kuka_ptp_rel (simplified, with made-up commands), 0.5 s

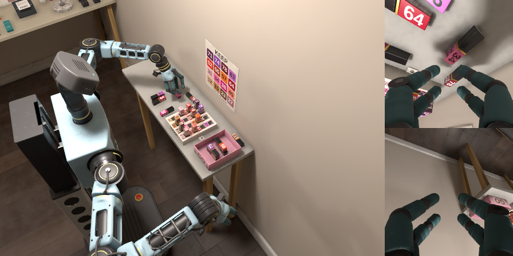R joints 88 115 -76 122 107 -74 -111, 373 -432 186, 41 22 -88, -48 88 0, 27, tips 19 -22 131, 19 21 131, -19 21 131, -19 -21 131. L joints 71 74 -77 106 90 -62 -106, 506 287 65, 29 -31 -91, 73 69 0, 25, tips 19 20 131, 19 -21 131, -19 -20 131, -19 21 131. Torso joints 587. Base. Camera 123 -836 1228, 23 58 -78, 91 -42 -4

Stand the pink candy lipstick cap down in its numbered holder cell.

R: GRIP(26.9)
L: PTP_REL {A1 -0.93, A2 -4.34, A3 1.86, A4 -8.01, A5 8.57, A6 -5.62, A7 -24.56}
L: GRIP(25.8)
L: SET_thumb({thumb_x 0.0, thumb_y 2.3, thumb_z 1.0})
L: SET_index({index_x 0.0, index_y -3.8, index_z 1.9})
L: SET_middle({middle_x 0.0, middle_y -3.9, middle_z 1.9})
L: SET_ring({ring_x 0.0, ring_y 2.3, ring_z 1.9})
